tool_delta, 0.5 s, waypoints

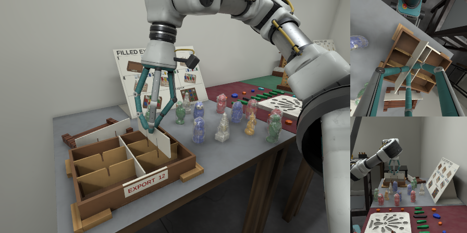R -61 212 407, -16 98 -15, -83 -21 -52, 10, tips 0 -4 198, 14 7 200, -14 7 201. Base. Camera 320, 0 41 91, 100 1 0

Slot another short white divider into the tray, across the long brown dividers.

R500499504500500500490t500507498i499494499m501494499 B500500500
